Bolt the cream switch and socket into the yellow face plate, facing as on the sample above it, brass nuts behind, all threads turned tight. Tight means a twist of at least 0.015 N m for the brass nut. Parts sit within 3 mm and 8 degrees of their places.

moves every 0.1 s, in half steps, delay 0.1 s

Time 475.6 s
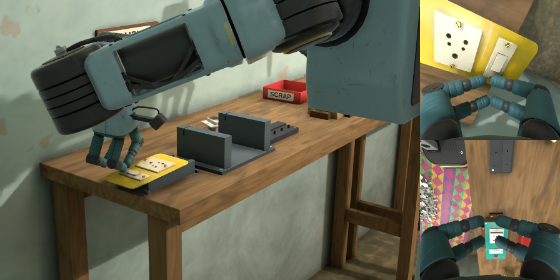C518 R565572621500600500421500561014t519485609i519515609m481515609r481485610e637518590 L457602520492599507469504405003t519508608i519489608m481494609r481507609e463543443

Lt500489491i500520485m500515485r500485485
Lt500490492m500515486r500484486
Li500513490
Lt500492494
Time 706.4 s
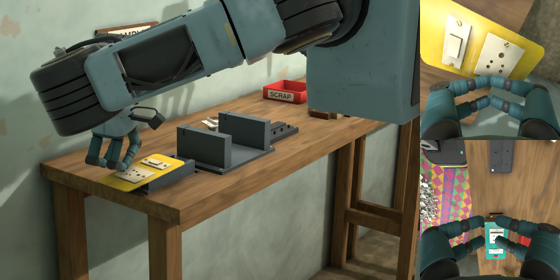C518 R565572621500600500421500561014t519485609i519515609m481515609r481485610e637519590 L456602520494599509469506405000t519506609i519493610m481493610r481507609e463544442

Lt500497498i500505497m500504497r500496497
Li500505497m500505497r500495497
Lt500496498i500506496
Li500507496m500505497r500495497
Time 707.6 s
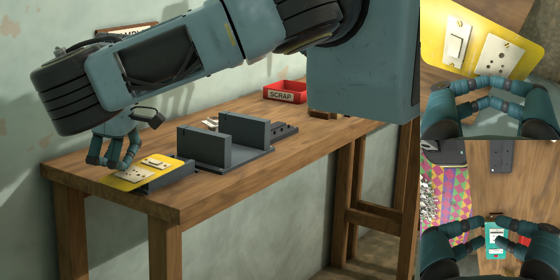C518 R565572621500600500421500561014t519485609i519515609m481515609r481485610e637519590 L456602521494599509469506405000t519506609i519494609m481495608r481505608e463544443

hold
L503504503t500492494i500512490m500510492r500490492
Lm500511491
Lt500491493i500513489r500489491
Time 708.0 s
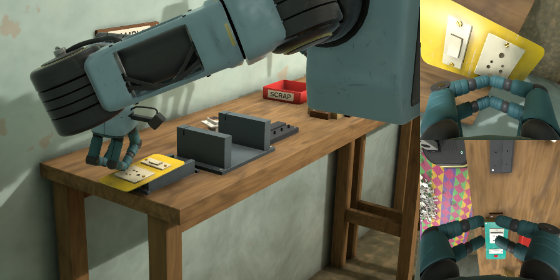C518 R565572621500600500421500561014t519485609i519515609m481515609r481485610e637519590 L456602521494599509469506405000t519506609i519494609m481495608r481505608e463544443

Li500514488m500512490r500488490
hold
Lt500490492i500515487m500513489r500487489
hold
Li500516486m500514488r500487488
L506504504501508502500
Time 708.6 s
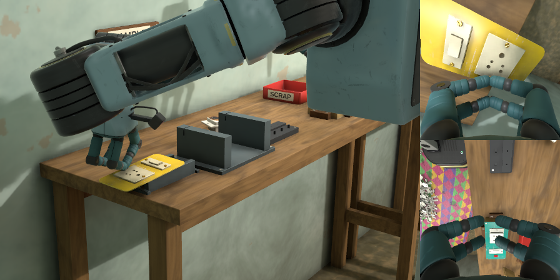C518 R565572621500600500421500561014t519485609i519515609m481515609r481485610e637519590 L456602521494599509469506405000t519506609i519494609m481495608r481505608e463544443

L508504509503548503500t500489491i500517485m500514487r500486487
L514502516504594505500t500489490i500517484m500515486r500485486
L518502521506630508500
L523502518507648510500
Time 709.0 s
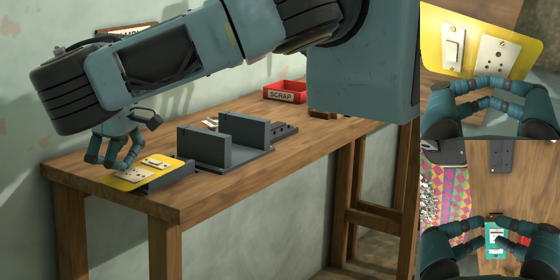C518 R565572621500600500421500561014t519485609i519515609m481515609r481485610e637519590 L457602522496599512443507418000t519506609i519494609m481495608r481505608e462543442

L526502515507656510500
L529502511508658509500
L529502507508658509500e493482479
L529504501508658509500
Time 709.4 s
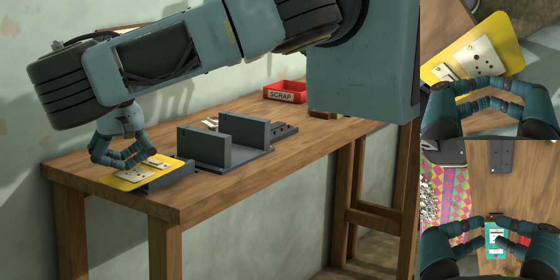C518 R565572621500600500421500561014t519485609i519515609m481515609r481485610e637519590 L462601524504599517400504501000t519506609i519494609m481495608r481505608e462541442

L528504494508658509500
L526504489506656508500
L522504486506658508500
L519504483506658508500
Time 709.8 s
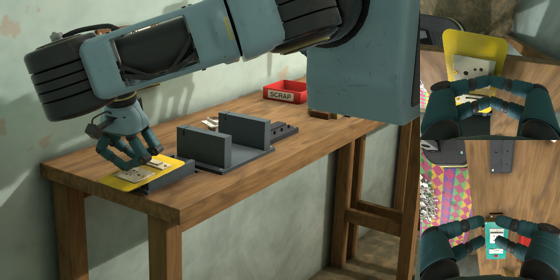C518 R565572621500600500421500561014t519485609i519515609m481515609r481485610e637519590 L465601522512598512436499577000t519506608i519494609m481495608r481505608e461539443

L514504481508658508500
L508504479508658508500
L502506480508658508500
L498506481506658508500
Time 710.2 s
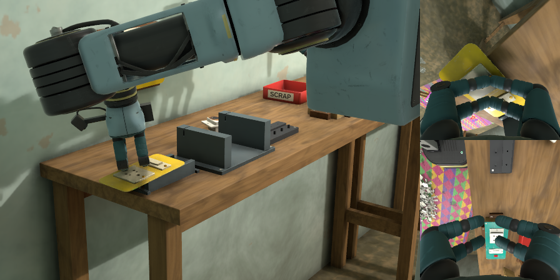C518 R565572621500600500421500561014t519485609i519515609m481515609r481485610e637519590 L466602518515599504517494598000t519506609i519494609m481495608r481505608e460537444

L493504484506658508500
L489504485505652507500
L492504492504612505500
L498504496
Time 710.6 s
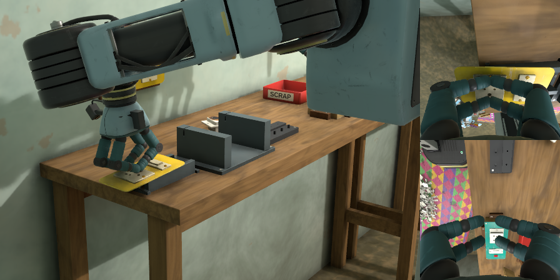C518 R565572621500600500421500561014t519485609i519515609m481515609r481485610e637519590 L464602515511599497583493556000t519506609i519494608m481495608r481505608e460536445

L503504501501528502500
hold
hold
hold
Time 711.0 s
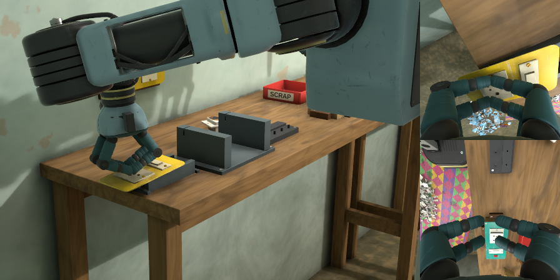C518 R565572621500600500421500561014t519485609i519515609m481515609r481485610e637519590 L464602515509599496589494546000t519506609i519494608m481495608r481505608e460535445

L504502500t500490492i500513490m500512490r500488490
L502502499500500500500t500497498i500505497m500504497r500496497
L504496498497486499500t500501500i500499500m500499500r500501500
L504492500497474499500t500504500i500497500m500497500r500503500
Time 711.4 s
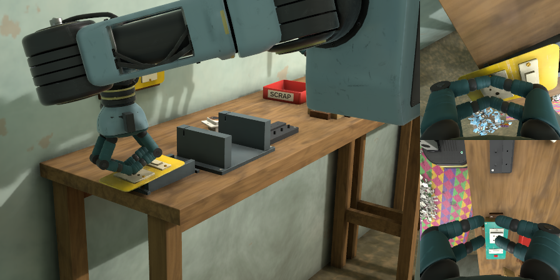C518 R565572622500600500421500561014t519485609i519515609m481515609r481485610e637519590 L464602515510599496588493547000t519506609i519494609m481494609r481506608e460535444

L504490500497474499500t500508500i500492500m500492500r500507500
Lr500507500
hold
hold
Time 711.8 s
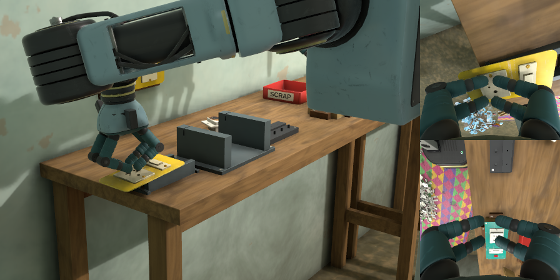C518 R565572621500600500421500561014t519485609i519515609m481515609r481485610e637519590 L464600514511599496582494556009t519513609i519488609m481488609r481512609e460535444

hold
hold
L508502509498454496500e499498478
L514500516498408495500e499500478
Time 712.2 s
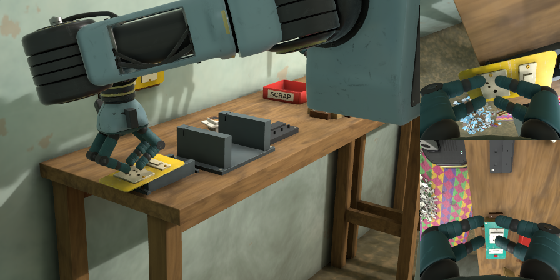C518 R565572621500600500421500561014t519485609i519515609m481515609r481485610e637519590 L464600515511599496579493561012t519514609i519486609m481486609r481514609e460535444

L515500520495374493500
L512500523494360492500
L508500523494356492500
L504500524494354492500
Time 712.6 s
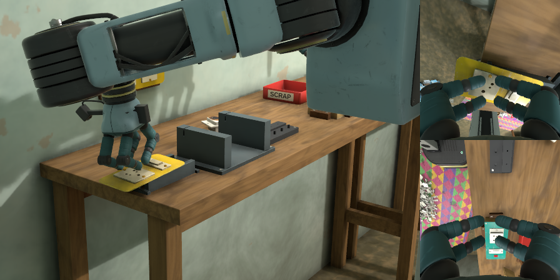C518 R565572621500600500421500561014t519485609i519515609m481515609r481485610e637519590 L466600519515599505508494600012t519514609i519486609m481486609r481514609e460536443

L500500524494354492500
L497500523494354492500
L492500521494354492500
L488502518493352490500
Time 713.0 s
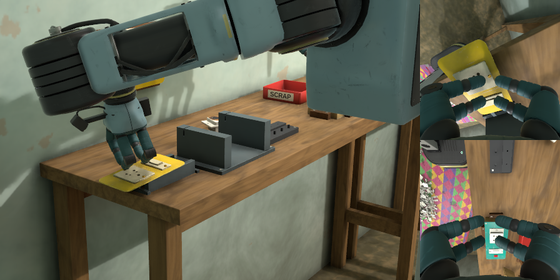C518 R565572621500600500421500561014t519485609i519515609m481515609r481485610e637519590 L465600522513598512441498581012t519514609i519486609m481486609r481514609e461538442

L484502514493352490500
L481500511494352492500
L481502506494354492500
L479502503494354492500e501502478
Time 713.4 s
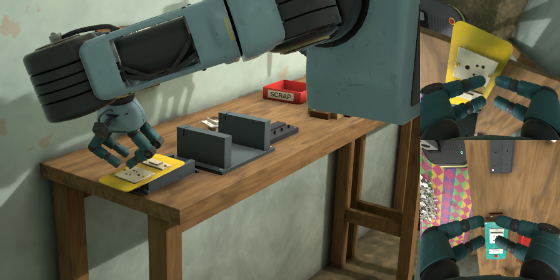C518 R565572621500600500421500561014t519485609i519515609m481515609r481485610e637519590 L462600524506598517401504512012t519514609i519486609m481486609r481514609e461540441

L481502497494354492500
L482502493494354492500
L485502487494352492500
L487504486494358492500
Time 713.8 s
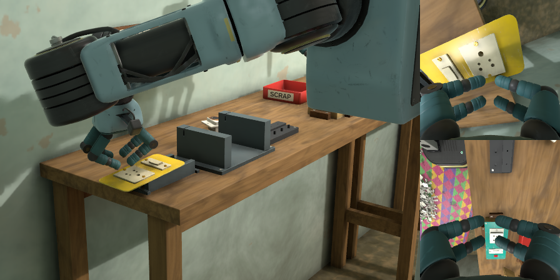C518 R565572621500600500421500561014t519485609i519515609m481515609r481485610e637518590 L458600523497599515424507436012t519514609i519486609m481486609r481514609e462541441

L493508488495386493500
L496514491496422495500
L500512496497456499500
hold
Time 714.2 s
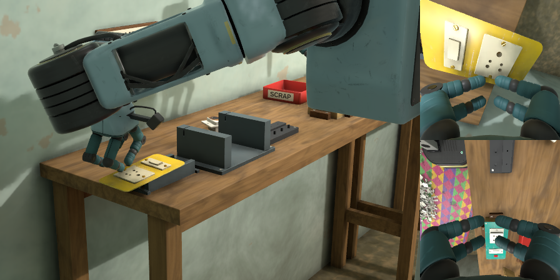C518 R565572621500600500421500561014t519485609i519515609m481515609r481485610e637518590 L457602521494599510466507406012t519514609i519486609m481486609r481514609e462543442

hold
hold
hold
hold
Lt500495500i500505500m500505500r500495500
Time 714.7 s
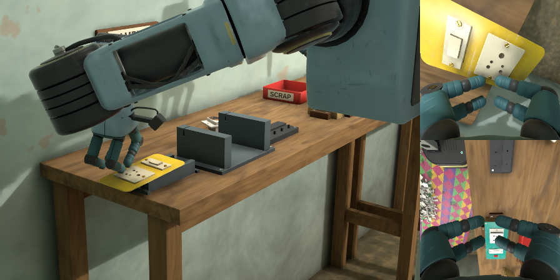C518 R565572621500600500421500561014t519485609i519515609m481515609r481485610e637518590 L457602520493599509469507405012t519514609i519486609m481486609r481514609e462543442

hold
Lt500495500
Lt500495500i500505500m500505500r500495500
Lt500495500i500505500m500505500r500495500
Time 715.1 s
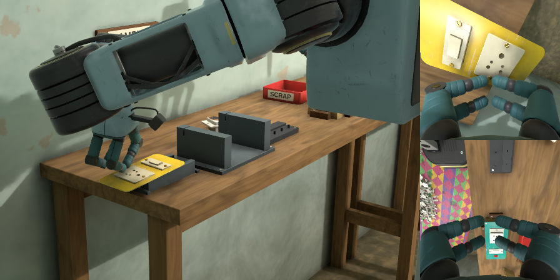C518 R565572621500600500421500561014t519485609i519515609m481515609r481485610e637518590 L457602520493599509469507405002t519509609i519490609m481491609r481509609e462543442

Lm500505500
Lt500498499i500503498m500503498r500497498
L503502501t500498498i500503497m500503497r500497497
Lt500497498i500505497m500504497r500495497
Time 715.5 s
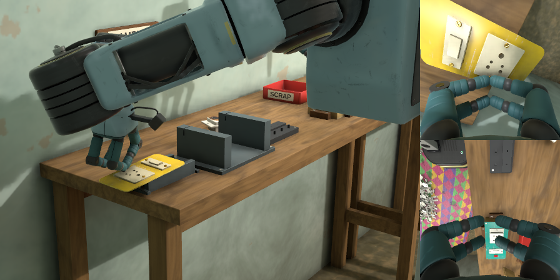C518 R565572621500600500421500561014t519485609i519515609m481515609r481485610e637518590 L457602520493599509469507405000t519506609i519493609m481494609r481506609e462543442

hold
Lr500496498
hold
hold
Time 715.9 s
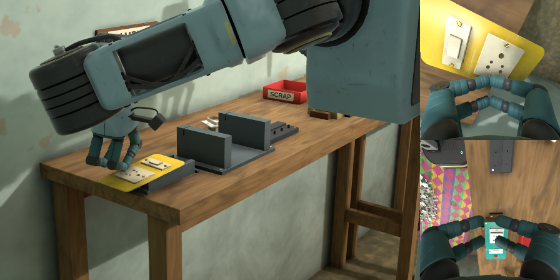C518 R565572621500600500421500561014t519485609i519515609m481515609r481485610e637518590 L457602520493599509469507405000t519506609i519493609m481494609r481506609e462543442

Lt500497498r500496497
Li500505497m500505497
Lt500496497i500506496m500506496r500495496
Lr500494496
L503502503i500507495m500507495r500494495
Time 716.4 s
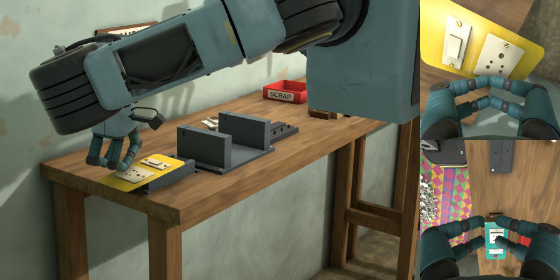C518 R565572621500600500421500561014t519485609i519515609m481515609r481485610e637518590 L457602520493599509469507405000t519506609i519493609m481494609r481506609e462543442

Lt500495497r500493495
L506504504t500495496i500508494m500508494
Lt500494496i500509493r500492494
hold
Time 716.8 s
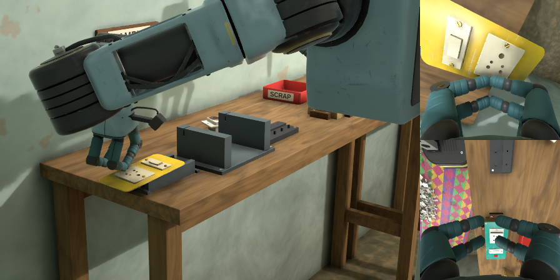C518 R565572621500600500421500561014t519485609i519515609m481515609r481485610e637518590 L457602520493599509469507405000t519506609i519494609m481495609r481506609e462543442

Lt500494495i500510492m500509493r500491493
Lt500493495
Li500511491m500510492r500490492
Lm500510491
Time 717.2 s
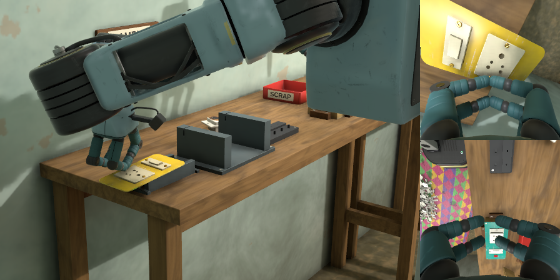C518 R565572621500600500421500561014t519485609i519515609m481515609r481485610e637518590 L457602520493599509469507405000t519506609i519494609m481495609r481505608e462543442

Lt500492494i500512490m500511491r500489491
L508502508501526502500
L510502513503572503500i500513489m500512490r500488490
L515502520505614507500
L520502520506640508500t500491493i500514488m500513489r500487489e492480477
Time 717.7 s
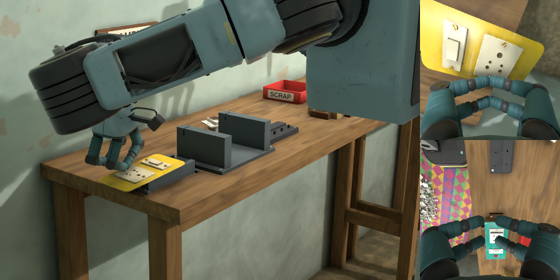C518 R565572621500600500421500561014t519485609i519515609m481515609r481485610e637518590 L457602521495599511450507414000t519506608i519494609m481495608r481505608e462543442

L525502517507652510500
L527502512508656509500t500490492i500515487m500514488r500486488
L530502509508656509500
L529502502508658509500i500516486m500514487r500486487
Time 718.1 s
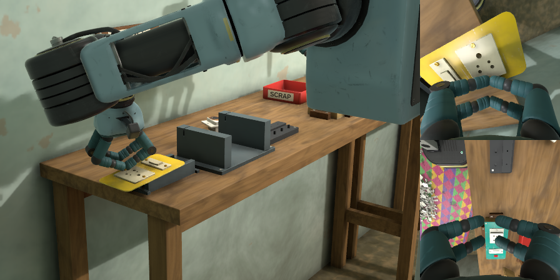C518 R565572621500600500421500561014t519485609i519515609m481515609r481485610e637518590 L461601524503599517401505489000t519506608i519494609m481495608r481505608e461540442

L530502498508658509500
L527502492508658509500t500489491i500517484m500515486r500485486
L523504488506658508500
L520504485506658508500
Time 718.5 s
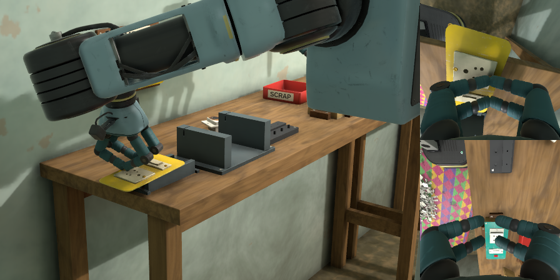C518 R565572621500600500421500561014t519485609i519515609m481515609r481485610e637518590 L465601523511598515421500561000t519506608i519494609m481495608r481505608e461539442

L516504482506658508500
L511504480508658508500
L506504478508658508500
L500504480508658508500
